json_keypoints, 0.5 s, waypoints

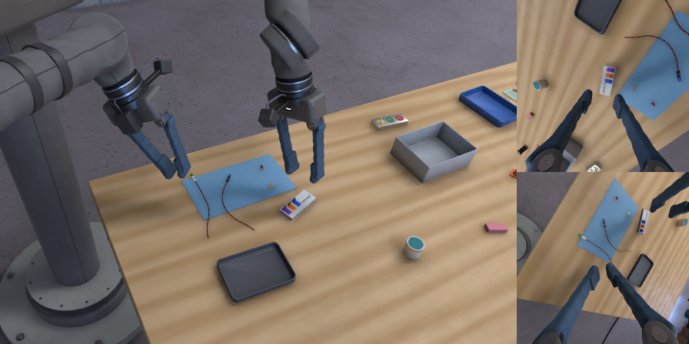R 476 -19 95, 42 15 -89, 87 20 45, 14. L 661 138 82, 30 -4 -95, -94 17 -30, 44. Camera 877 -471 683, -33 64 -70, 84 53 9
{"right": {"points": [425.5, -36.7, 202.4, 461.6, -22.0, 87.6, 491.2, -15.1, 102.8]}, "left": {"points": [625.5, 142.3, 196.4, 631.3, 143.0, 72.3, 691.2, 132.2, 91.5]}}

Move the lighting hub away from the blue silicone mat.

{"right": {"points": [425.4, -36.6, 202.4, 461.6, -22.0, 87.6, 491.2, -15.1, 102.8]}, "left": {"points": [618.5, 143.9, 199.6, 629.9, 142.9, 76.0, 688.7, 131.8, 97.9]}}
